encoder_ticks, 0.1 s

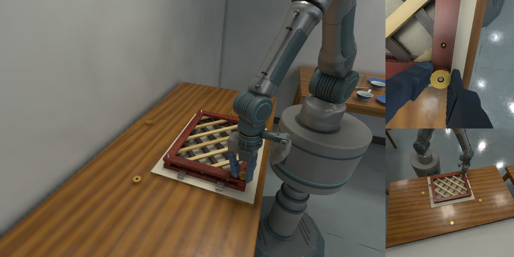R joints -34 29 119 8 36 -30, 390 271 72, -10 4 -99, -84 54 10, 26. Torso joints 202. Base. Camera 585 742 576, -3 -83 -56, -100 3 2
1657,2372,3404,2143,2455,1708,26,202,0,0,2048

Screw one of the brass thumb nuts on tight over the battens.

1661,2368,3412,2160,2422,2001,17,202,0,0,2048
